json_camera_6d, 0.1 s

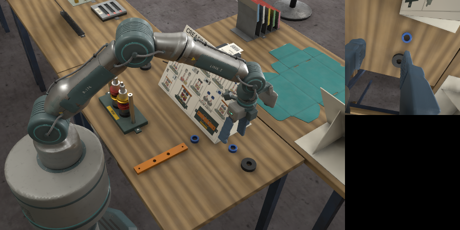R 239 59 1313, -2 70 71, 84 -38 39, 68. Base. Camera 1111, 0 -70 -71
{"arm": {"position": [0.239, 0.059, 1.313], "rotation": [-0.541, -0.608, 0.581, 0.841, -0.377, 0.389], "gripper": 0.068}, "base": [0.000, 0.000, 0.000]}

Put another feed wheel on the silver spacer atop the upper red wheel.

{"arm": {"position": [0.284, 0.101, 1.324], "rotation": [-0.542, -0.602, 0.586, 0.840, -0.382, 0.384], "gripper": 0.068}, "base": [0.000, 0.000, 0.000]}
